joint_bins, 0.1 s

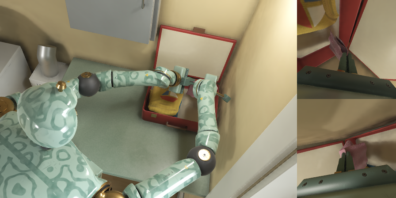R joints 101 26 -90 60 -133 57 101, 792 -203 165, 73 7 -68, -64 -28 -72, 2. L joints 93 -12 -76 37 55 -50 -9, 760 -118 160, 76 -33 -56, 64 27 71, 4. Torso joints 252. Base. Camera -27 -379 1114, 50 30 -81, 61 -79 8

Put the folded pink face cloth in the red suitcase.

126 128 128 128 125 126 131 0 127 127 127 125 127 134 123 12 128 128 128 128
